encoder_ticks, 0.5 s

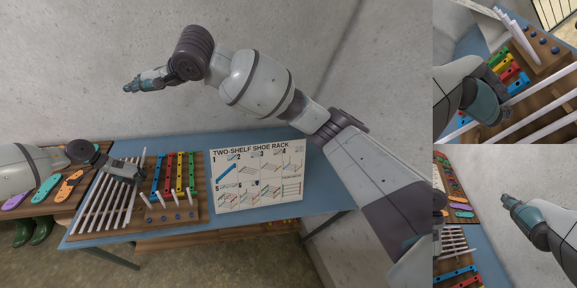R joints 91 26 -60 115 54 -72 35, 658 134 427, 20 20 -96, 66 69 28, 34, tips 74 127 92, 37 175 123, 6 189 126. L joints 99 69 -106 103 -60 45 102, 595 316 82, 10 -1 -99, 0 100 -1, 7, tips 22 -46 152, 30 -73 154, 6 -73 154. Torso joints 514. Base. Head -7 43. Camera 174 -10 691, 72 -9 -69, -12 -99 0
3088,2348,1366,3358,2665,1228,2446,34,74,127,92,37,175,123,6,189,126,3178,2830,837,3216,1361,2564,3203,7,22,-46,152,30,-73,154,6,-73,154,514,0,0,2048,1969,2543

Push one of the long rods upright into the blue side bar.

3088,2348,1366,3358,2665,1227,2446,33,72,128,92,38,178,119,7,189,126,3158,2952,886,3329,1341,2432,3043,0,23,-59,148,29,-63,151,7,-68,152,514,0,0,2048,1970,2543
